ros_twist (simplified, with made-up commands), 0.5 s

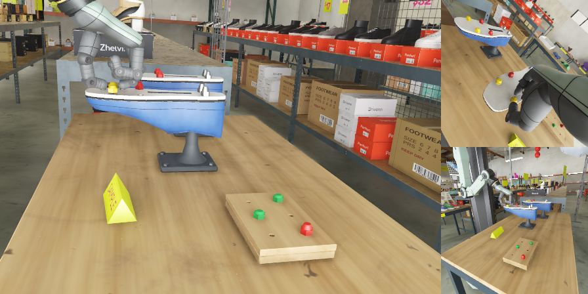R 184 347 162, 0 0 -100, -1 100 0, 10, tips 23 36 128, 24 77 131, 8 52 89, -14 48 79. Base. Camera 932 64 297, -77 56 -29, 57 82 6

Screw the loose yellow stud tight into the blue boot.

twist: {linear: {x: -0.003, y: 0.003, z: 0.002}, angular: {x: 0.01, y: 0.01, z: 1.26}}
gripper: {position: 0.010}
thumb: {thumb_x: 0.000, thumb_y: 0.000, thumb_z: 0.000}
index: {index_x: 0.000, index_y: 0.000, index_z: 0.000}
middle: {middle_x: 0.000, middle_y: 0.000, middle_z: 0.000}
ring: {ring_x: 0.000, ring_y: 0.000, ring_z: 0.000}
cmd_vel: {linear: {x: 0.000, y: 0.000}, angular: {z: 0.000}}
